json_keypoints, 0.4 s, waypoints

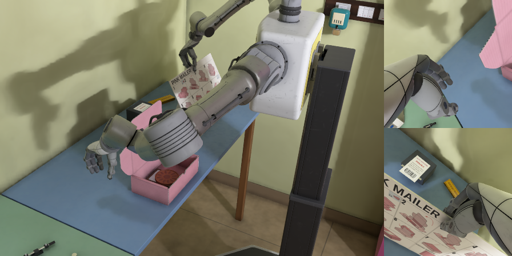R 549 -457 251, -40 4 -92, 91 -8 -40, 0, tips 17 42 134, 25 57 136, 7 57 136, -11 58 131. L 510 383 214, 0 0 -100, -94 33 0, 40, tips 14 -22 134, 25 -79 136, 6 -79 135, -11 -80 131. Base. Camera -160 1329 1051, 31 -80 -51, -92 -38 3
{"right": {"points": [596.8, -461.8, 361.5, 539.9, -456.5, 255.5, 558.1, -458.2, 247.5], "thumb": [17.1, 41.8, 134.3], "index": [25.2, 56.7, 135.6], "middle": [6.5, 57.1, 135.9], "ring": [-11.4, 58.4, 131.1]}, "left": {"points": [510.3, 382.8, 333.7, 481.9, 392.7, 213.7, 538.8, 372.8, 213.8], "thumb": [13.9, -22.2, 134.2], "index": [24.7, -78.8, 135.6], "middle": [6.1, -78.7, 135.3], "ring": [-11.3, -79.9, 131.3]}, "base": [0.0, 0.0, 0.000]}

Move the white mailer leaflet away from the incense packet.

{"right": {"points": [558.6, -458.8, 377.6, 512.5, -454.8, 266.4, 531.9, -456.6, 260.2], "thumb": [21.1, 74.8, 117.3], "index": [20.5, 36.4, 126.3], "middle": [5.8, 44.7, 129.7], "ring": [-11.4, 54.4, 129.1]}, "left": {"points": [509.6, 383.4, 333.7, 481.3, 393.6, 213.7, 538.3, 373.6, 213.8], "thumb": [14.2, -22.3, 134.3], "index": [24.9, -78.9, 135.8], "middle": [6.1, -78.0, 134.9], "ring": [-11.3, -79.8, 131.3]}, "base": [0.8, -0.6, 0.000]}
